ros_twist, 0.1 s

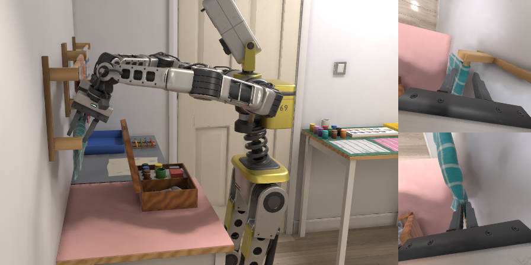R 637 42 382, 46 16 -87, 88 -1 47, 8. L 643 232 374, 47 -2 -88, 88 0 47, 38. Base. Camera 572 1535 716, -22 -94 -25, -98 22 2

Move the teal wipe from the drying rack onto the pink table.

right_twist: {linear: {x: -0.010, y: -0.002, z: 0.012}, angular: {x: 0.00, y: 0.00, z: 0.00}}
right_gripper: {position: 0.000}
left_twist: {linear: {x: 0.011, y: 0.001, z: -0.021}, angular: {x: 0.00, y: 0.00, z: 0.00}}
left_gripper: {position: 0.038}
cmd_vel: {linear: {x: 0.000, y: 0.000}, angular: {z: 0.00}}
